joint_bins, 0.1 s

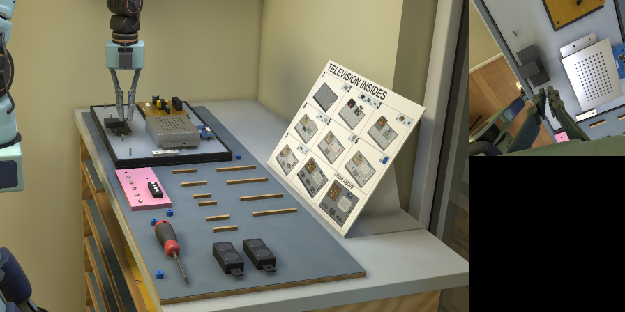R joints -54 24 -19 113 10 45 -51, 373 269 101, 0 -1 -100, 98 -18 0, 7. Torso joints 397. Base. Camera 53 -1458 644, 32 88 -35, 95 -32 4

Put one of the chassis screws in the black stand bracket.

129 133 130 126 130 125 128 10 128 128 128 128
